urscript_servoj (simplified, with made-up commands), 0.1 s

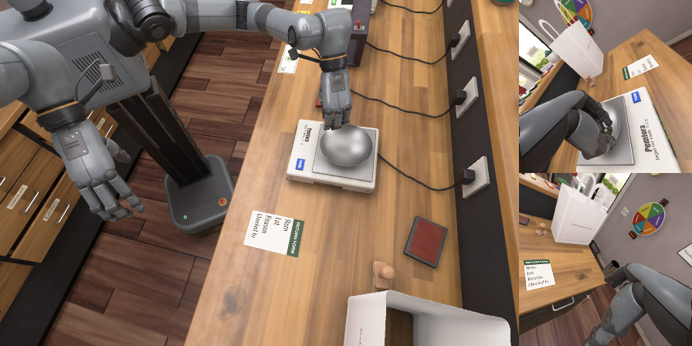R joints 99 36 -61 94 -112 97 -105, 497 89 296, 0 0 -100, 100 0 0, 96, tips 17 -13 122, 29 106 124, 6 107 125, -18 107 121. L joints -23 62 38 110 80 -76 -16, 422 562 129, -2 1 -100, -98 21 2, 15, tips 16 -29 123, 25 -62 125, 6 -59 125, -13 -55 121. Torso joints 745. Camera 799 300 706, -47 5 -88, 35 93 -13
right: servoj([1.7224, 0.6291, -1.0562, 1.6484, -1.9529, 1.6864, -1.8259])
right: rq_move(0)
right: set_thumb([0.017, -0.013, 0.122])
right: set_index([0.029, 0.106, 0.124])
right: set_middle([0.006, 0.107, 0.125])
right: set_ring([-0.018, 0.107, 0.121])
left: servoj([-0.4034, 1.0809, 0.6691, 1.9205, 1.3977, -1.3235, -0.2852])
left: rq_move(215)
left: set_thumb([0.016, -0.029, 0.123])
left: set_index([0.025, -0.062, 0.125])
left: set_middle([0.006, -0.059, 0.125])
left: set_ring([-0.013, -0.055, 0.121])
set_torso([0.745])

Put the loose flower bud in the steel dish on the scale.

right: servoj([1.7211, 0.6290, -1.0568, 1.6489, -1.9530, 1.6856, -1.8257])
left: servoj([-0.2528, 1.1600, 0.4913, 1.7829, 1.3246, -1.2369, -0.1926])
left: rq_move(255)
left: set_thumb([0.017, -0.032, 0.123])
left: set_index([0.025, -0.060, 0.124])
left: set_middle([0.006, -0.057, 0.123])
set_torso([0.746])
